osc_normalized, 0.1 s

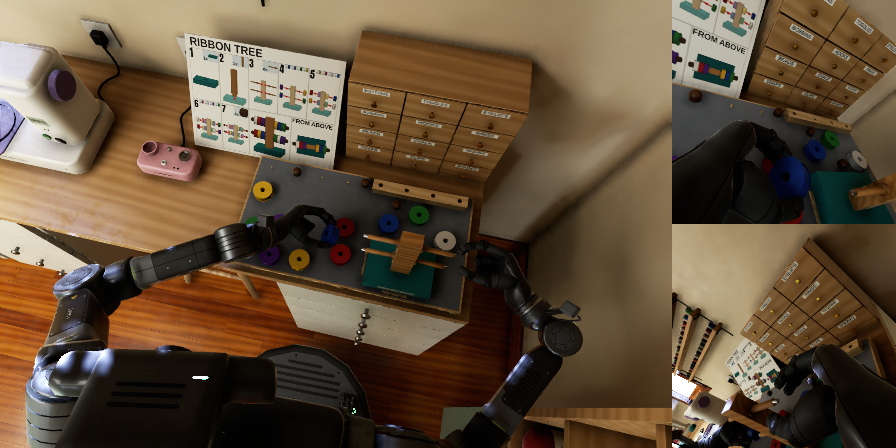R 395 -339 214, 7 100 -2, 99 -8 -7, 28, tips 15 25 125, 24 69 126, 7 68 125, -10 40 66, -21 39 59. L 440 -44 115, -7 -88 -46, -99 -2 17, 42, tips 15 -18 124, 24 -74 125, 6 -75 125, -10 -43 56, -22 -42 50. Base. Camera 77 -132 1059, 38 7 -92, 18 -98 0

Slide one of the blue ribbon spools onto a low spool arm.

[0.000, 0.000, 0.000, 0.000, 0.000, 0.000, 0.42, 0.000, 0.000, 0.000, 0.000, 0.000, 0.000, 0.000, 0.000, 0.000, 0.000, 0.000, 0.000, 0.000, 0.000, 0.000, -0.027, -0.031, 0.012, -0.113, 0.009, 0.013, 0.45, 0.000, 0.000, 0.000, 0.000, 0.000, 0.000, 0.000, 0.000, 0.000, 0.000, 0.000, 0.000, 0.000, 0.000, 0.000, 0.000, 0.000, 0.000]
